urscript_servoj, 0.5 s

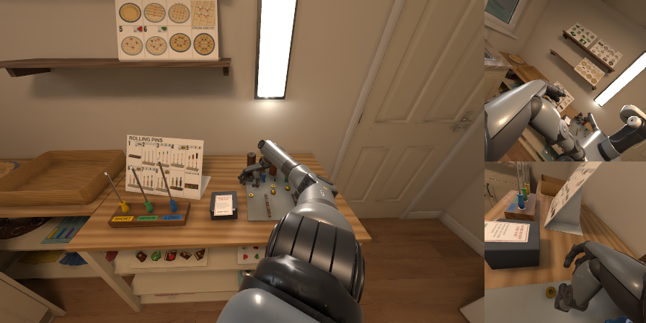R joints -5 65 19 55 99 -73 -41, 377 -687 59, -5 35 -94, 100 -1 -5, 19, tips 17 22 107, 26 71 109, 6 44 75, -13 40 67. L joints 16 59 68 114 -39 102 -105, 169 294 632, -27 -93 -24, -96 28 -1, 96, tips 17 13 122, 29 -106 123, 6 -107 125, -18 -107 121. Torso joints 669. Base. Head -62 34. Camera 92 -79 662, 39 -73 -56, -88 -47 0
servoj([-0.0926, 1.1323, 0.3355, 0.9524, 1.7300, -1.2683, -0.7073]) # right
rq_move(204) # right
set_thumb([0.017, 0.022, 0.107]) # right
set_index([0.026, 0.071, 0.109]) # right
set_middle([0.006, 0.044, 0.075]) # right
set_ring([-0.013, 0.040, 0.067]) # right
servoj([0.2837, 1.0375, 1.1852, 1.9925, -0.6725, 1.7825, -1.8287]) # left
rq_move(0) # left
set_thumb([0.017, 0.013, 0.122]) # left
set_index([0.029, -0.106, 0.123]) # left
set_middle([0.006, -0.107, 0.125]) # left
set_ring([-0.018, -0.107, 0.121]) # left
set_torso([0.669])
set_base([0.000, 0.000, 0.0000])
set_head([-1.0823, 0.5933])

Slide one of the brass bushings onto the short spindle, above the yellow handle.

servoj([-0.0524, 1.1279, 0.3259, 0.8504, 1.7229, -1.2902, -0.7871]) # right
set_thumb([0.017, 0.021, 0.108]) # right
set_base([0.000, 0.000, -0.0001])
set_head([-1.0803, 0.5935])
